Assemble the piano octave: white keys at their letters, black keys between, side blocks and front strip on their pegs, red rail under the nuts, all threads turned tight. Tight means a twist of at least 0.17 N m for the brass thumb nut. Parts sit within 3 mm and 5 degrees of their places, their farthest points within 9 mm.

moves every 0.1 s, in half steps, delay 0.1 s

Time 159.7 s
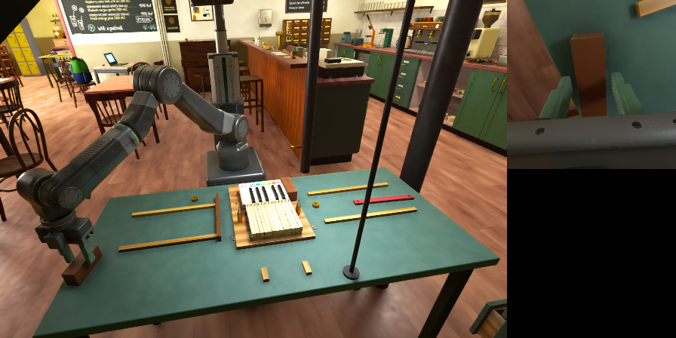C528 R384634376500600500600500492038e436535441

hold
R501498502500500500500
hold
hold
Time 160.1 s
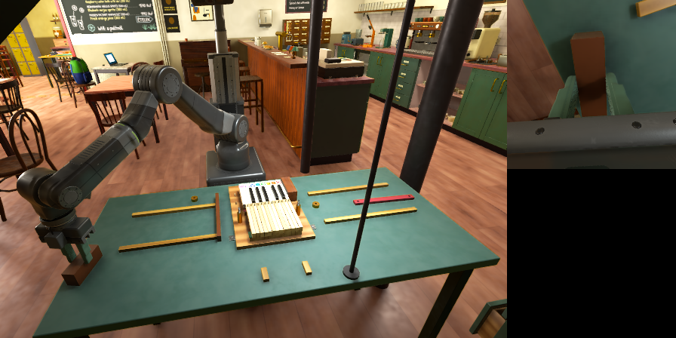C528 R384634376500600500600500492033e436534441

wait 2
R501478502
R501454502
R507424506
R517406513500498500500
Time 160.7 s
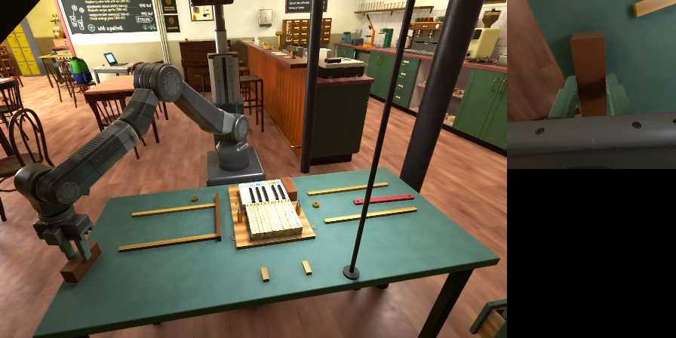C528 R384629376500600500600500492033e437533442

R547414533500496500500
R577436556500496500500
R594464570500496500500
R601484576500494500500
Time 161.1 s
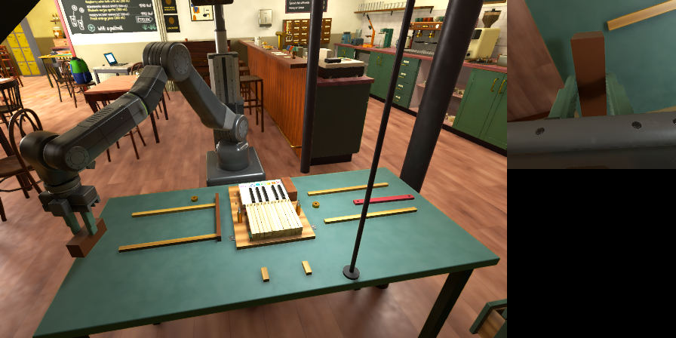C528 R394613383500600500600500494033e445518452

R603496576500492500500
R604498577500492500500
R604498579502492499500
R603498576502492499500
